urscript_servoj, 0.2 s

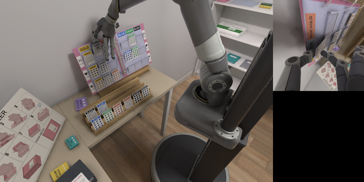R joints -25 23 -34 95 34 51 138, 741 56 1108, 50 27 -82, -86 14 -48, 13, tips 0 -19 176, 30 119 162, 0 17 178, -30 123 158. Torso joints 730. Base. Camera 8 639 1558, 44 -58 -68, -81 -59 -3
servoj([-0.4292, 0.4023, -0.5952, 1.6606, 0.5916, 0.8873, 2.4012])
rq_move(234)
set_thumb([0.000, -0.019, 0.176])
set_index([0.030, 0.119, 0.162])
set_middle([0.000, 0.017, 0.178])
set_ring([-0.030, 0.123, 0.158])
set_torso([0.730])
set_base([0.000, 0.000, 0.0000])

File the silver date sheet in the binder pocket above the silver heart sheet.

servoj([-0.4303, 0.3993, -0.5958, 1.6637, 0.5910, 0.8866, 2.4014])
rq_move(235)
set_index([0.030, 0.124, 0.158])
set_middle([0.000, 0.018, 0.178])
set_ring([-0.030, 0.124, 0.157])
set_base([0.000, 0.000, 0.0002])
